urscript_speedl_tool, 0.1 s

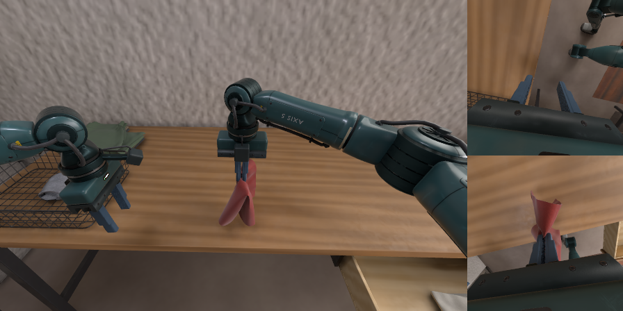R 20 341 404, 0 100 0, 100 0 -6, 4. L -249 354 289, 10 99 0, 0 0 -100, 50. Base. Head 0 34. Camera 1315, 0 57 82, 100 0 0

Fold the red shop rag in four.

speedl(in_tool([0.000, 0.000, 0.000, 0.00, 0.00, 0.00]), a=5) # right
rq_move(243) # right
speedl(in_tool([0.000, 0.000, 0.000, 0.00, 0.00, 0.00]), a=5) # left
rq_move(138) # left
set_base([-0.099, -0.094, 0.01])
set_head([0.00, 0.00])
